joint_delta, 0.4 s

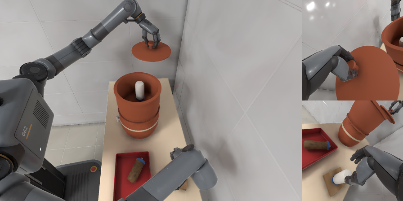R joints 67 50 -57 65 116 -76 -75, 657 -182 179, 5 4 -100, -11 99 3, 56, tips 17 10 123, 27 83 125, 6 83 125, -13 40 67. L joints 58 67 -13 71 88 -88 -24, 656 427 427, 8 -6 -100, -81 58 -10, 19, tips 15 -29 123, 25 -65 125, 6 -65 124, -14 -58 121. Torso joints 551. Camera 470 -431 908, 15 66 -74, 98 -20 2

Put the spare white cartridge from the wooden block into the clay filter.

R527448492408481478501499t500500500i500500500r500500500 L502501501501501498502485t506463483i498524491m500516493r500500500
